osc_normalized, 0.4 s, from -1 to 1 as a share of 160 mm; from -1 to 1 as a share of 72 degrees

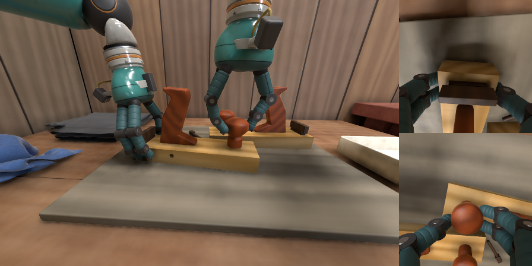R 421 -99 89, -1 0 -100, 0 100 0, 33, tips 0 -24 145, 12 27 146, -12 25 146. L 466 65 36, -6 -20 -98, 96 -27 0, 62, tips 0 42 145, 12 -37 146, -12 -38 146. Base. Head -5 20. Camera 189 -9 157, 94 -9 -34, -10 -100 0

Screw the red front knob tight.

[-0.007, 0.002, 0.000, -0.004, 0.008, -0.658, 0.72, 0.000, 0.000, 0.000, 0.000, 0.000, 0.000, 0.000, 0.000, 0.000, 0.000, 0.000, 0.000, 0.000, 0.000, 0.000, 0.24, 0.000, 0.000, 0.000, 0.000, 0.000, 0.000, 0.000, 0.000, 0.000, 0.000, 0.000, 0.000, 0.000, 0.000]
